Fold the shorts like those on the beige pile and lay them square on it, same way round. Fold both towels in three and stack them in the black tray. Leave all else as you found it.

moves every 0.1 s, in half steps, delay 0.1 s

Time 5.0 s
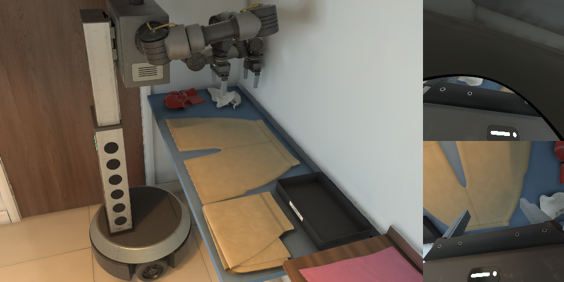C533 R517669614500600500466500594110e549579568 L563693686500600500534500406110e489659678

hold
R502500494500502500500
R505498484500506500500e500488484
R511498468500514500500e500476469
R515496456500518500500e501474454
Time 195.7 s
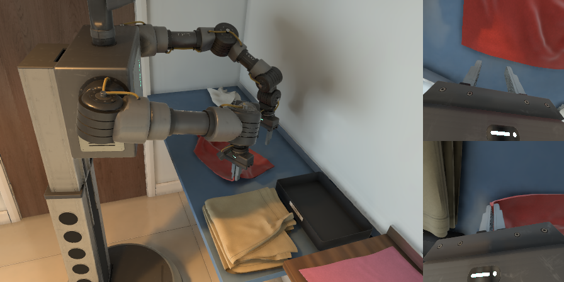C533 R534717517500600500426500567004e525624463 L565707569500600500432500574051e517605591

R492500529500492500500 L498500506 B500500486
R494500529500494500500 L498500506 B500500487
R494498526500494500500 L497500507 B500500488
R495498522500496500500 L497500507500498500500 B500500489
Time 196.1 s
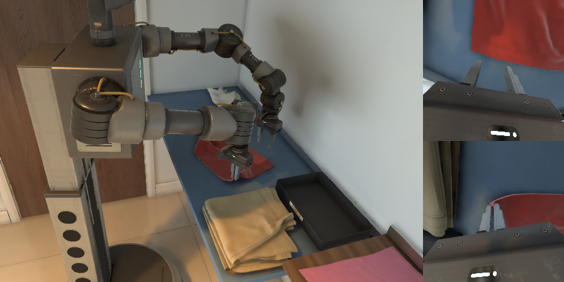C533 R533717518500600500425500566004e521624464 L568707563500600500435500576051e521605588

R494500521500496500500e491492524 L497498507 B500500491
R495500519500496500500 L497498507 B500500493
R498498519500496500500 L497500507500498500500 B500500494
R497500516 L495500509 B500500495
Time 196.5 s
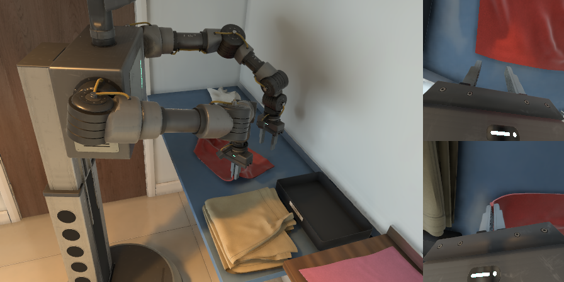C533 R533717519500600500425500566004e518623466 L569707561500600500437500577051e523605587

R497500510500498500500 L497500507
R497500507 L497500507
R497500507500498500500 L497500507500498500500
R498500506 L495500506
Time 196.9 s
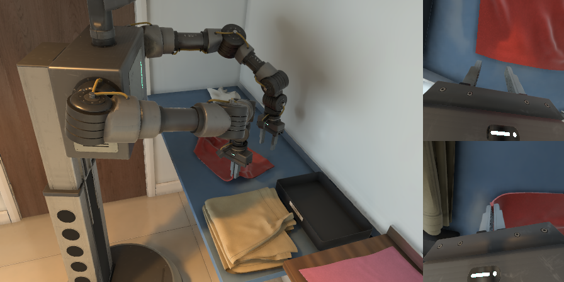C533 R533717521500600500424500565004e517623468 L569707561500600500437500577051e524605587

R499500504 L496500505
hold
hold
hold
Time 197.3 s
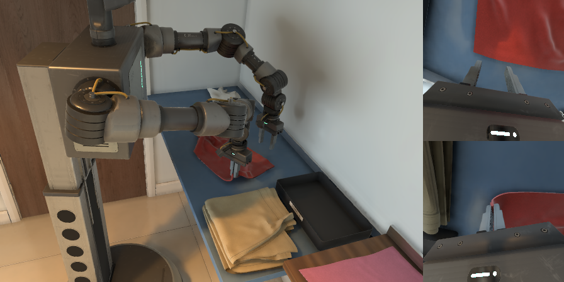C533 R533717522500600500424500565004e516623469 L569708562500600500436500577051e523605588

L502504494
L506508487502500501500
L509514479
L511520473503500503500
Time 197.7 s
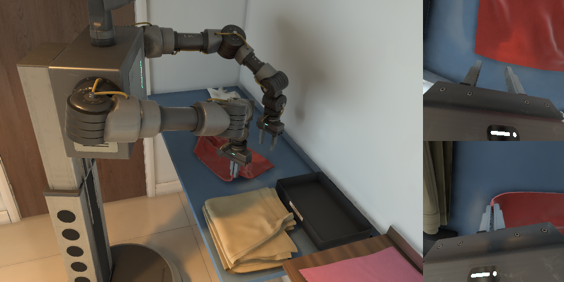C533 R533717522500600500424500565004e516623469 L569709560500600500436500577051e524606587

L514528470503500503500
L515534469503500503500
L514540470506500502500
L514542473506502502500
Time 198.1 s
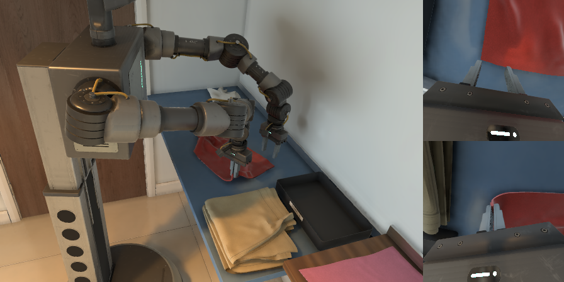C533 R533717522500600500424500565004e516623469 L572714555498600502436497577051e526611577

L509542479
L507536485e496544463
L505528491
L504522495
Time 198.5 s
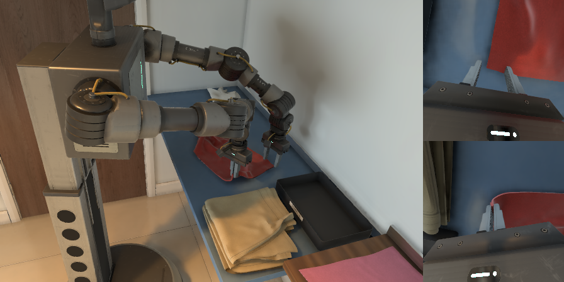C533 R533717521500600500424500565004e516623469 L574722551496600504437494577051e526620566

L503512497
L501504498
hold
hold
